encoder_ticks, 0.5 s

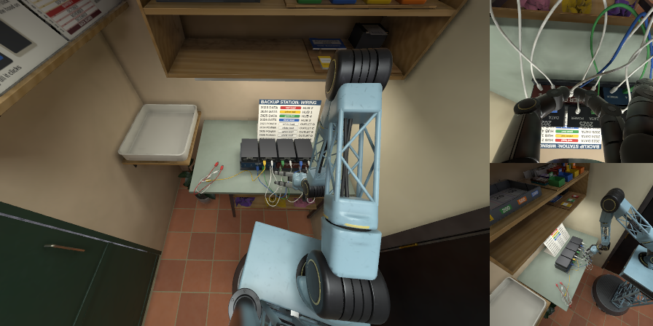R joints -12 54 -8 142 -13 -55 -85, 569 69 93, 59 18 -79, -27 96 1, 4, tips 0 -15 175, 30 118 163, 0 13 177, -30 126 156. Torso joints 701. Base. Camera 8 222 1000, 53 16 -83, 28 -96 0
1915,2657,1958,3666,1895,1425,1082,4,0,-15,175,30,118,163,0,13,177,-30,126,156,701,0,0,2048

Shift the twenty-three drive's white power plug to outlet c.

1892,2770,1947,3593,1946,1318,1044,0,0,13,159,30,123,158,0,-30,149,-30,126,156,701,0,0,2048
